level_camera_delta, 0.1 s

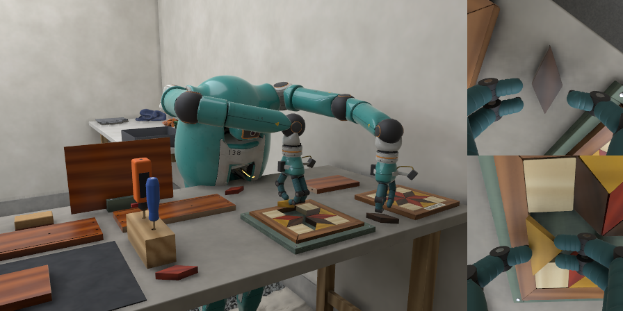R 167 384 1103, -1 100 0, 48 0 -88, 23, tips 0 -22 130, 12 17 131, -12 18 131. L 435 398 1067, -1 100 0, -55 -1 -83, 45, tips 0 31 129, 12 -30 131, -12 -30 131. Base. Camera 432, 0 21 98, 100 1 0

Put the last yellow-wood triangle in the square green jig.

R500505498504501500485t500514493i500488494m500490495 L498514498500501500501t500501500i500500500m500500500 B500500500
